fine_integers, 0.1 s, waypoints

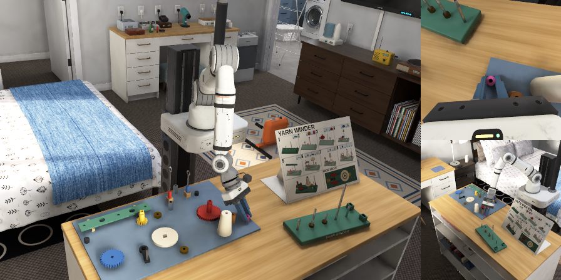R 591 -142 885, 55 20 -81, 33 -94 -1, 19. Base. Camera 1436 -959 1811, -71 52 -47, 56 83 8
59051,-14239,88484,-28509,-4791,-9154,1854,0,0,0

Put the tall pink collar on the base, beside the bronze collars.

59370,-13749,91251,-28509,-4779,-9154,0,-11,4,-4
